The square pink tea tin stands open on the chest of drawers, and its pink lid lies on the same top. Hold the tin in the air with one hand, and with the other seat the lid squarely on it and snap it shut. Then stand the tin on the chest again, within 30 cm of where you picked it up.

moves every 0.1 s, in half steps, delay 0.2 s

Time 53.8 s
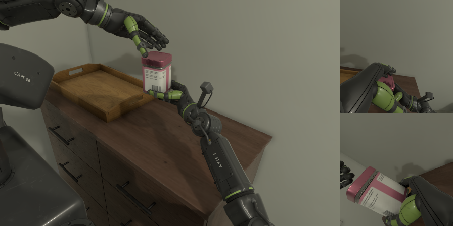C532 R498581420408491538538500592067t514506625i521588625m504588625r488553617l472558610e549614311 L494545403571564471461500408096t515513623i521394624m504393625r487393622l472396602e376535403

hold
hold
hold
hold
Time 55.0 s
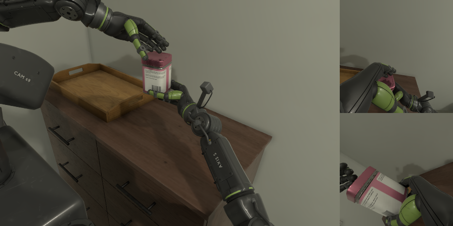C532 R498581420408491538538500592067t514506625i521588625m504588625r488553617l472558610e549614311 L494547403571564470461500408096t515513623i521394624m504393625r487393622l472396602e376536404

R500488498 L499514496
R500484498 L499514496
R499482496 L500516498
R499480496 L500520500
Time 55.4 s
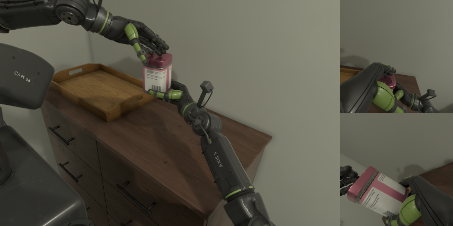C532 R498580420408492538538501592067t512506624i520588625m504589625r488553617l472558610e550613311 L494549403571564471461501408096t515513623i521394624m504393625r490393621l472395602e376536404

R499480496 L500524500
R499478496 L500524500r496501500l497501501
R501476496r501493497l502496498 L500526500r495501501l495501501
R501474496 L500526500r494502501
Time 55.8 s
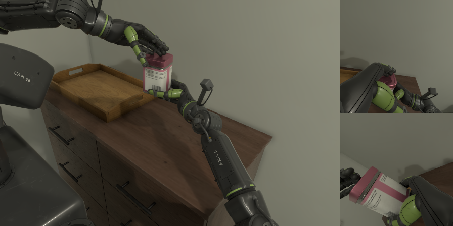C532 R497580420408492538538502593068t509507624i519589625m502590625r488553617l472558610e550612311 L494551403572564472461504408096t515513623i521394624m505393625r493392621l476395601e375536404

R499474496504500501500r501494498l502496498 L500526500r492502501
Rr501495498 L501522498r492504501l493502502
Rr501492497 Lr491505502
Rr501491497 Ll492503503
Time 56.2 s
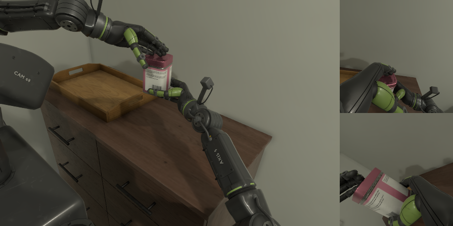C532 R497578420408492538538502593068t507507624i519589625m503590625r488549616l474553608e550611312 L494551403572564473461505408096t515513623i521394624m505393625r493390620l476394601e374536404

Lr490506503l491504503
Lr490507503l491505503
R501486498 L500518498r490508503l491505503
R503498497 L500500498r489509503l491506504
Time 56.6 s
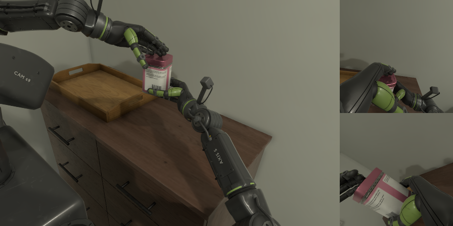C532 R497578420408492538538501593068t508506624i519588625m503589625r487546616l474553607e550611312 L494551403572564473461506408096t515513623i521394624m505393625r492390620l475393600e374536404

R503508497 L499480506r489509502l492507504
R501512498r501502499 L494466528r490508502l494506503
R500512498r500506500 L485462551l500501500
Rt504533495 L483470559r502498500l503496498
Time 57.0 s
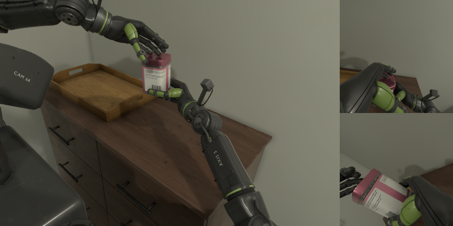C532 R498579420408491538538500593068t510506624i520588625m505589625r489542614l474552607e550613311 L494548405571565472461503408096t515512623i521394624m504393625r483396622l466399604e375536404

R498506499t502533495r500503500 L484482553r507495499l505496498
Rr500499500 L488488538r507495498l506499500
L493492524r505497499l504499499
L498494509
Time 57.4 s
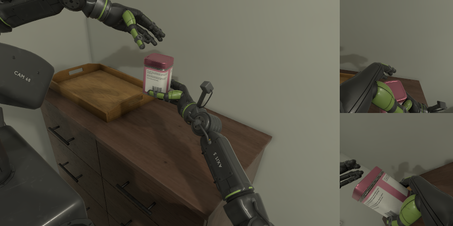C532 R498581420408491538538500592068t511506624i520588625m505589625r488548614l474553607e549614311 L491543417571564470461500408096t515513623i521394624m504393625r484396623l469396603e374539406

R500496498 Lr501499500
R500496498 L499498496
hold
Ll499497498
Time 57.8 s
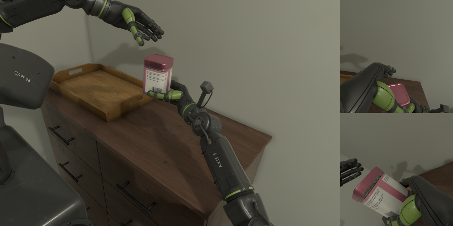C532 R498581420408491538538500593068t510506624i520588625m505589625r488547615l474553607e549614311 L490542419571564470461500408096t515513623i521394624m504393625r487393622l473399604e374540407

hold
hold
hold
hold
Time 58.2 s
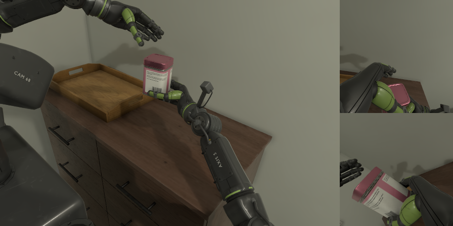C532 R498581420408491538538500593068t510506624i520588625m505589625r488547615l474553607e549614311 L490543419571564470461500408096t515513623i521394624m504393625r487393622l473399604e374540407

hold
hold
hold
hold
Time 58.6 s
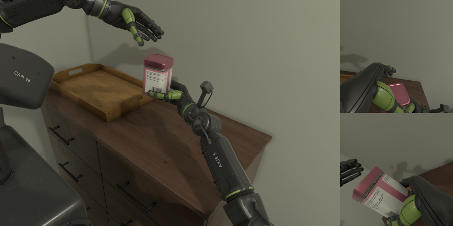C532 R498581420408491538538500593068t510506624i520588625m505589625r488547615l474553607e549614311 L490543419571564470461500408096t515513623i521394624m504393625r487393622l473399604e374540407

hold
hold
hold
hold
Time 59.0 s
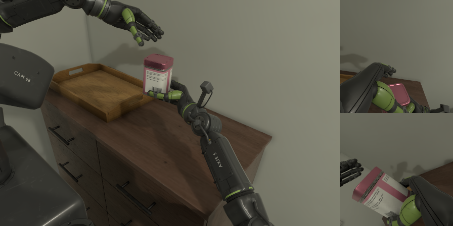C532 R498581420408491538538500593068t510506624i520588625m505589625r488547615l474553607e549614311 L490543419571564470461500408096t515513623i521394624m504393625r487393622l473399604e374540407

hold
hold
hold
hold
